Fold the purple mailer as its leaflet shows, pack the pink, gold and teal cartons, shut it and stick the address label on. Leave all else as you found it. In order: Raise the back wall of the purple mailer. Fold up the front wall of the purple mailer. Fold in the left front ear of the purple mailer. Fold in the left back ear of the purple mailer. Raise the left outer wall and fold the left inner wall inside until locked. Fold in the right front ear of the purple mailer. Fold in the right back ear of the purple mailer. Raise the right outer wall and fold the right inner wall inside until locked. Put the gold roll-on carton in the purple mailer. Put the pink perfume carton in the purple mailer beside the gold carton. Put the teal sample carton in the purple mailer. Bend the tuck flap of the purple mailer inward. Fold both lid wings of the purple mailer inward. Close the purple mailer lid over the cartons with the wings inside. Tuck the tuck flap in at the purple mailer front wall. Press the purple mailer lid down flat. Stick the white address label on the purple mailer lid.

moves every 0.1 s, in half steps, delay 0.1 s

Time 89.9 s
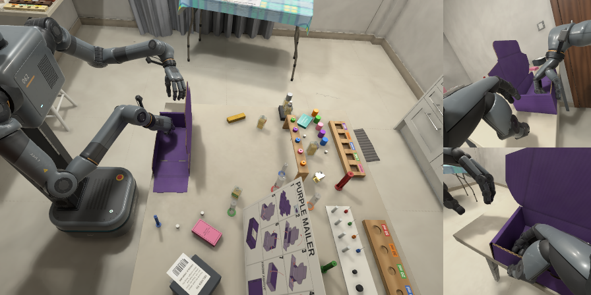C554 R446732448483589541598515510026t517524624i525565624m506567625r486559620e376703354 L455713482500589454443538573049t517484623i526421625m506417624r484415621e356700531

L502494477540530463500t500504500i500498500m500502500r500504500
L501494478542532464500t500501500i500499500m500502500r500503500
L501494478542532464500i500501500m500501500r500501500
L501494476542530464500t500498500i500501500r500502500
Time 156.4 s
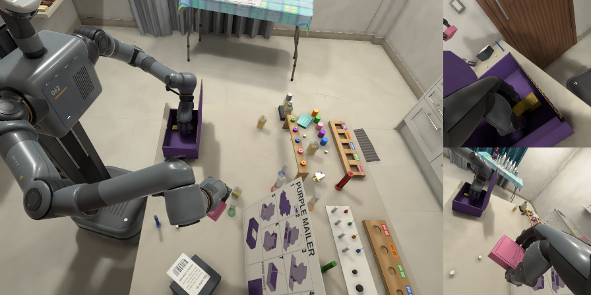C554 R501671325500600500554500584048t517515623i527580625m506580624r485579621e409650316 L469733449500600500502500600022t517473623i525434624m506434624r486436621e403693528

Lt500501500i500499500m500499500r500499500
Lt500501500i500498500m500498500r500498500
R500498500 Lt500502500i500497500m500497500r500497500
Lt500502500i500497500m500497500r500497500
Lt500503500i500496500m500497500r500497500
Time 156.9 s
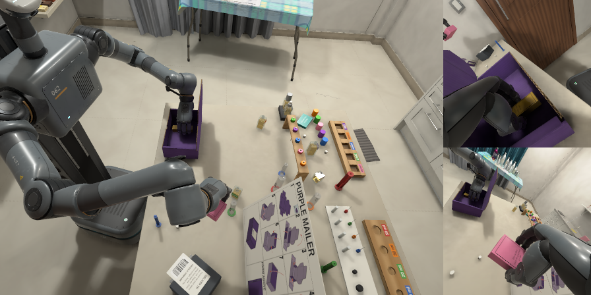C554 R502671325500600500554500584048t517515623i527580625m506580624r485579621e409650316 L469733449500600500502500600026t517475623i525433624m506432624r486433621e403693528

Lt500503500i500496500
Lt500503500i500496500
Li500496500m500499500
Lt500502500
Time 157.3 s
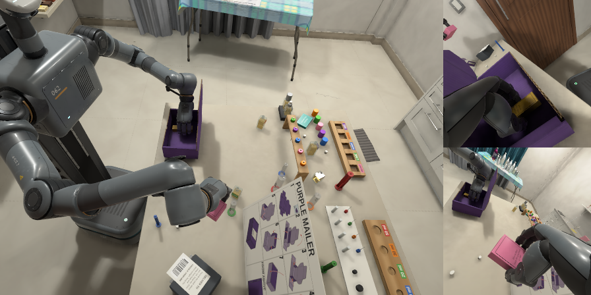C554 R502671325500600500554500584048t517515623i527580625m506580624r485579621e409649316 L469733449500600500502500600032t517478623i526429624m506430624r485431621e403693528

Lt501500500
hold
Lt500499500i500500501
hold
R498500503 Li500501501
R492504514500506500500 L499492502
R483508530500512500500 L499482502i500501500
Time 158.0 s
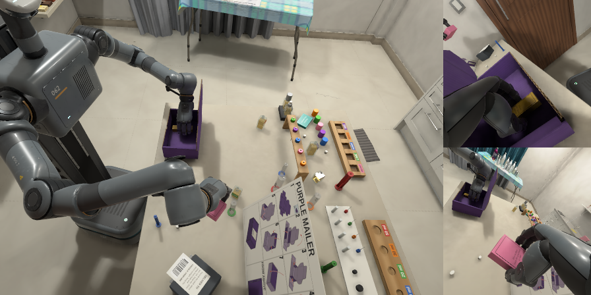C554 R501671325500600500554500584048t517515623i527580625m506580624r485579621e409650316 L469733449500600500502500600033t517478623i526428625m506429624r485431621e403693528

R467516555500520500500 L500458500i500500499r500496500
R454522578500528500500 L500436500m500499500
R448524593502532501500e439532467 L498416499t500501500r500497500
R449524599503532500500e446526475 L493404500
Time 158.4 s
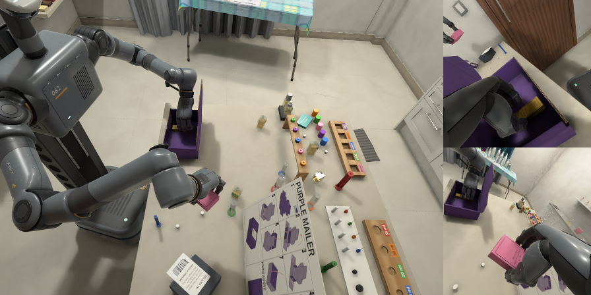C554 R495674336500600499566501575048t517515623i527580625m506580624r485579621e399657310 L469725449500600500502500600033t517478623i526429624m506429624r485428621e405691529

R451526603503532500500 L484398501
R452526604502532501500 L474402505
R455524604502530501500 L468414523e498486513
R457522605500528500500 L468430546
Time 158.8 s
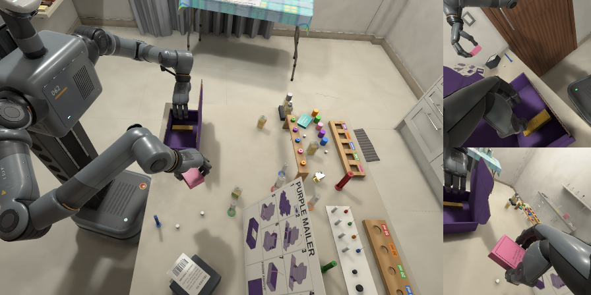C554 R485680358500600500582500557048t517515623i527580625m506580624r485579621e390662307 L465704449500600500502500600034t517479623i526428624m506428624r485427621e409686532

R460522607500528500500 L477444570
R463522607502528501500 L486456592
R466522607502528501500 L491462603
R467520608500528500500 L494464605e455468531
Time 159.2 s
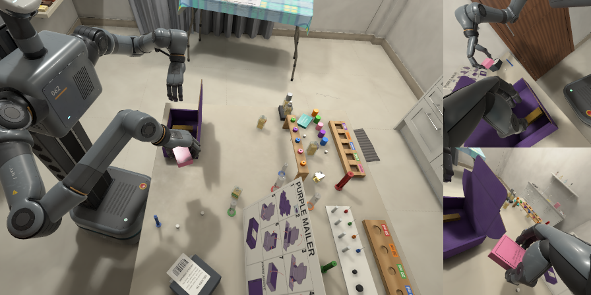C554 R477685380500600500592500538048t517515623i527580625m506580624r485579621e394667311 L460691464501600500502500600034t517479623i526428624m506428624r485427621e402684536

R468520606501526498500 L494464605e452446541
R468520606501526498500 L494462605e453440540
R470520607502526501500 L492462604e460448530
R474520608502524501500 L494464605e460444527
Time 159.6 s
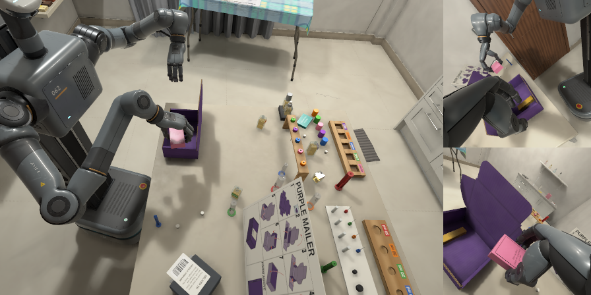C554 R470689404500600500598500519048t517515623i527580625m506580624r485579621e406673322 L459683486501600500502500600034t517479623i526428624m506428624r485427621e392676543

R480526600500522500500 L495464601e460432527
R486532589500520500500 L494466592e466432522
R501552563500514500500 L496474569e478456513
R514572535500508500500 L497484545e487468508
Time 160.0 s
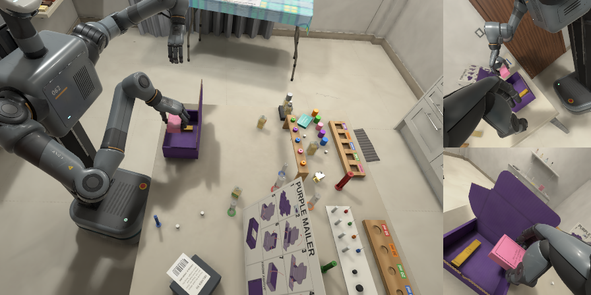C554 R465695426500600500600500502048t517515623i527580625m506580624r485579621e418676341 L457675507500600500502500600034t517479623i526428624m506428624r485427621e384663548

R520584513 L500492520
R520588503
R512586497
R504578498
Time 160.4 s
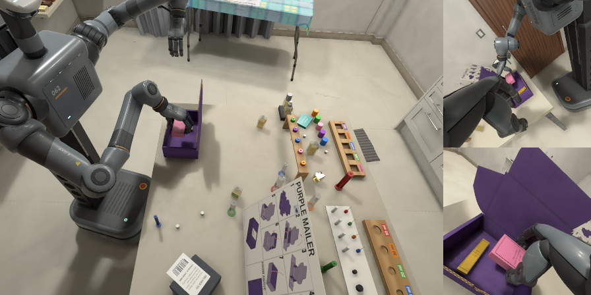C554 R469712431500600500600500498048t517515623i527580625m506580624r485579621e417681345 L457673513500600500502500600034t517479623i526428624m506428624r485427621e382659549

R501570498e485518496
R500562500e488514499
R500550497e490512500
R498538499e492510501
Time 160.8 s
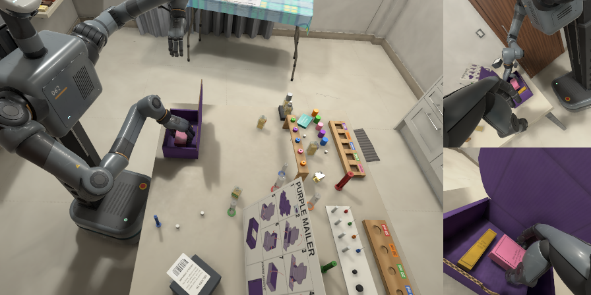C554 R470728430500600500600500498048t517515623i527580625m506580624r485579621e413685345 L457673513500600500502500600034t517479623i526428624m506428624r485427621e382659549

R498524499
R500512500t500506500i500497500
R500506500500502500500t500502500i500499500m500499500r500499500
R500502500t500499500i500501500m500501500r500501500
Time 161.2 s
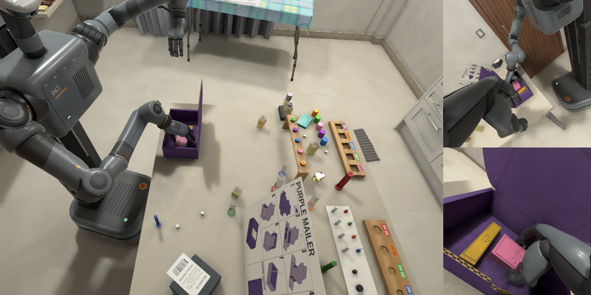C554 R470734430500600500600500498048t517515623i527580625m506580624r485579621e412687345 L457673513500600500502500600034t517479623i526428624m506428624r485427621e382659549

Rt500499500i500501500m500502500r500502500
Rt500498500i500502500m500502500r500503500
Ri500502500m500502500
Rt500498500i500503500m500502500r500502500
Rt500495500i500504500m500503500r500504500
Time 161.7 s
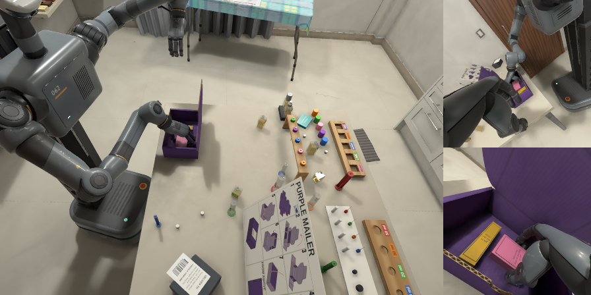C554 R470734430500600500600500497053t517512624i527582625m506582624r484582621e412687345 L457673513500600500502500600034t517479623i526428624m506428624r485427621e382659549

Rm500503500
hold
hold
hold
R500492500 L512502497496496502500
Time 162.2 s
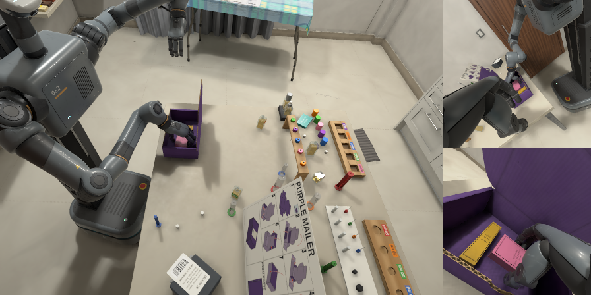C554 R470734430500600500600500497061t517508624i527586625m506585624r484585621e412687345 L457673513500600500502500600034t517479623i526428624m506428624r485427621e382659549

R500482500 L530506493492492504500t500502500i500498500m500498500r500499500
R500466500 L557510487490486507500
R500448500 L579514481486480509500t500503500i500497500m500497500r500497500
R498424499e518476496 L596518474484476511500e563458499
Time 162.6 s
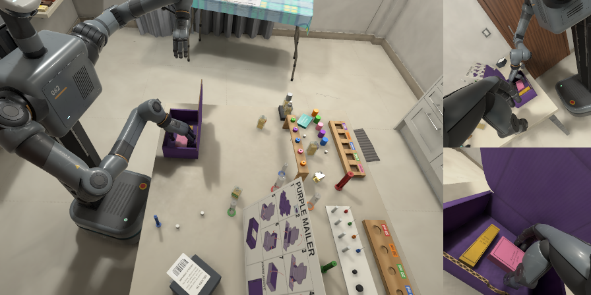C554 R469730430500600500600500497061t517508624i527586625m506585624r484586621e412686345 L464674512497600495496505600036t517480623i526427624m506427624r485427621e386657550

R496408499e522470497 L605520473486472512500t500503500i500497500m500497500r500497500e571446495
R487402498e520472500 L605518473492472511500i500497500r500497500
R478404496e516476502 L599518474497474510500r500498500
R474410485500500503500e511478496 L597516477502474507500t500503500i500497500m500497500r500497500e574488478
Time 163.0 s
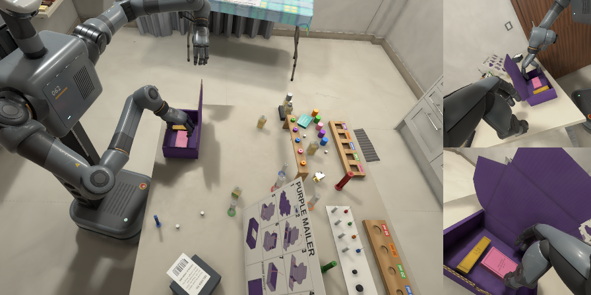C554 R468712430500600500600500497061t517508624i527586625m506585624r484586621e416681345 L485678505488598484477513596042t517483623i526424624m506424624r485423621e402646548

R470416473500500507500 L598516476505472504500t500501500i500499500m500499500r500499500e576540472
R473420455500498510500e502476474 L601518471506472502500t500504500i500497500m500496500r500497500e578548466
R482422437502498511500e501452446 L604520468512472501500t500501500i500500501m500499500r500499500
R487426420503498512500e494424421 L606518464515470496500t500504500i500496500m500496500r500496500
